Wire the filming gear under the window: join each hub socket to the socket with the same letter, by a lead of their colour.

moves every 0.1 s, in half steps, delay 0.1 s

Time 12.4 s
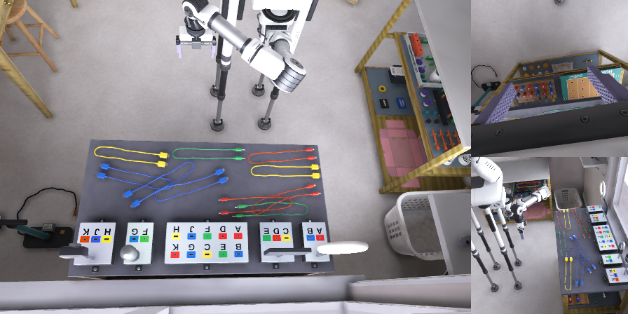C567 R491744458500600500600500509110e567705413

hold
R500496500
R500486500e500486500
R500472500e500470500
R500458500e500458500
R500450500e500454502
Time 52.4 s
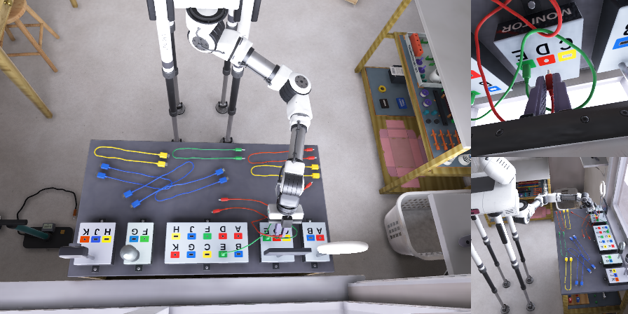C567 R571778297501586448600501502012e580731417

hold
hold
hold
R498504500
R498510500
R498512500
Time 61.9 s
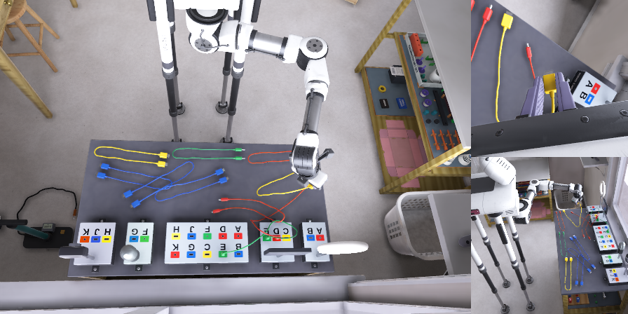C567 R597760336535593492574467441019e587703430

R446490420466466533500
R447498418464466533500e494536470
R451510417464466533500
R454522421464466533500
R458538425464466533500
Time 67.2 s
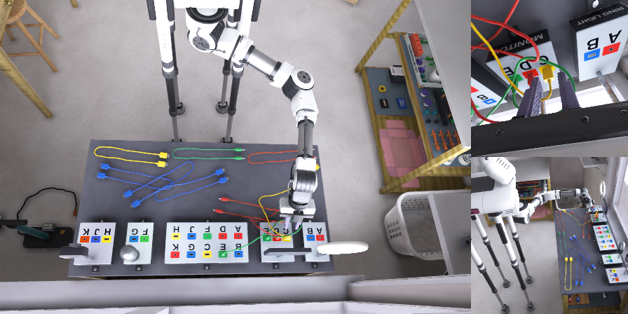C567 R582771307506593465599491492026e582720417

R535484584550524478510e501440490
R542496590552524477500e501450494
R548506593551522475500e499462496
R559512597551520473500e500470498
R574512604551518471500
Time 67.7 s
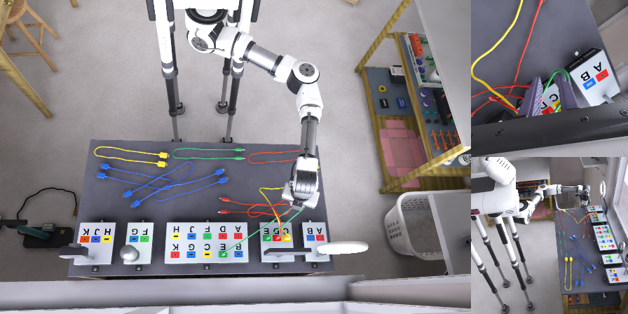C567 R586770326520598504590483460023e581709414

R589518616554516467500
R507496505500500500500 B500500500
hold
R522500515503494494488
R524500515503492494500
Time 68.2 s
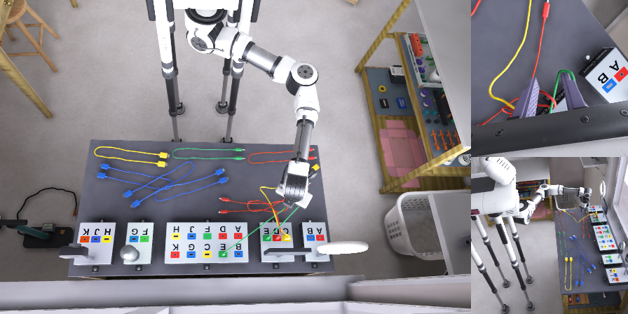C567 R584772329523597510584486448034e580709413

hold
R524500515
R522500513
R519500510
R517500510
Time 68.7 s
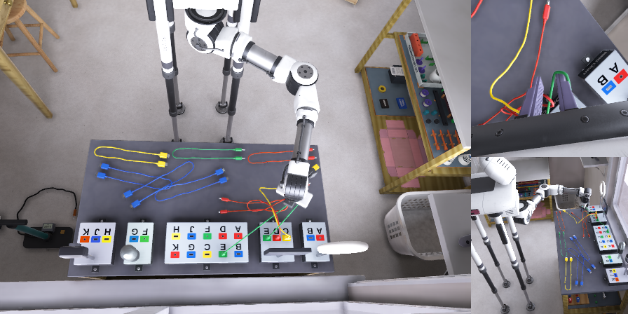C567 R584772329523597511585485449021e580709412

R515500510
R515502508
R513502506
hold
R511500507
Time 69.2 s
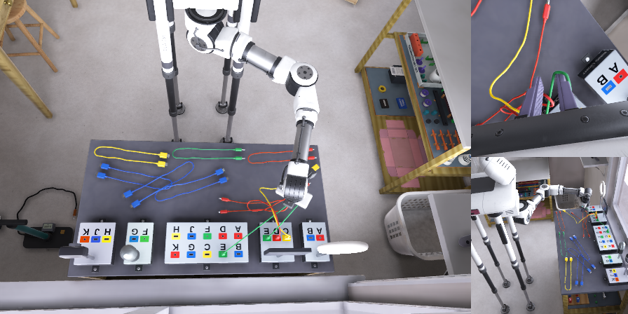C567 R583772328524596511585485450021e580710412

R509500505
R506500503
R502500498
R493498491500496498512
R482494484500498498500
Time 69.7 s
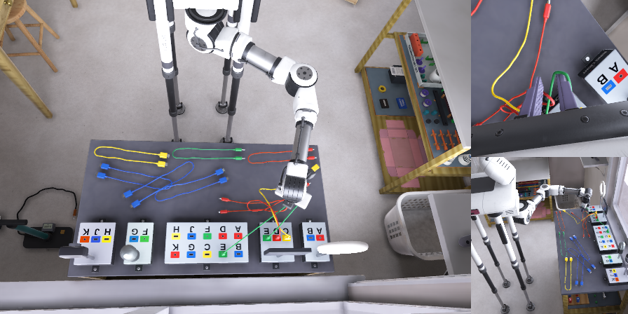C567 R583772328524596512585484450022e579710410

R477482481e487486479
R482468484e490478483
R489454489e493474489
R491448493e493472489
R493452493
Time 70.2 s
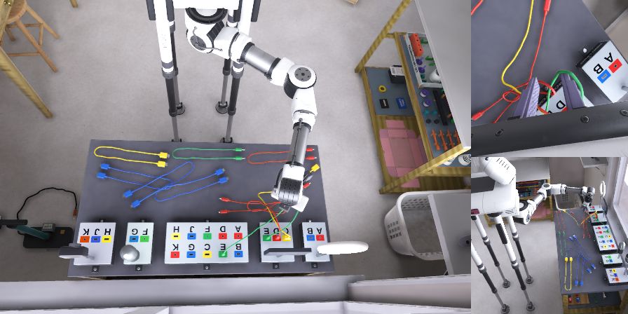C567 R578764324525596512586484451034e576704406

R493462495
R496476497
hold
hold
hold
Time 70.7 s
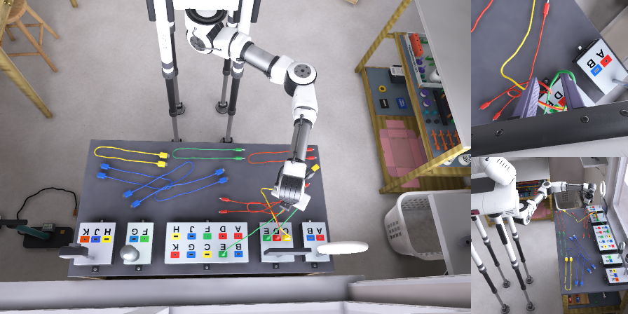C567 R577757323525596512585484451034e576702406

hold
R499496496496498502500
R497494492491498507500
R492492487483500512500
R488490481476500515500
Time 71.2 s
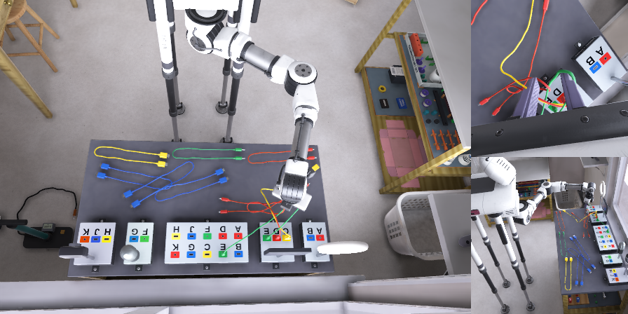C567 R576756321520598506586485452034e577703408

R487486477474500517500
R487484477474500519500
R487486477474500519500
R489486477474500517500e516516528
R490488483479500513500
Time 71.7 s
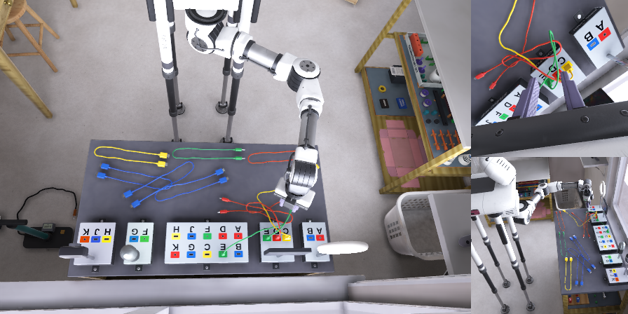C567 R573752315504598482589489455034e581707415

R495492489485500510500
R495500495
R500498498
hold
hold
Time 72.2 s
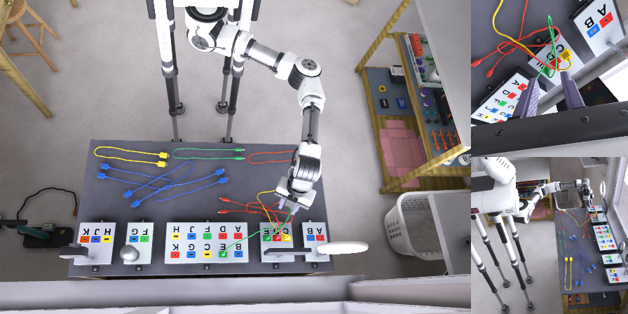C567 R572751314499597476589490456034e582709417

R505494507506502497500
R514490518511504493500
R529492539518506486500
R542500559528508480500
R554516574535512475500
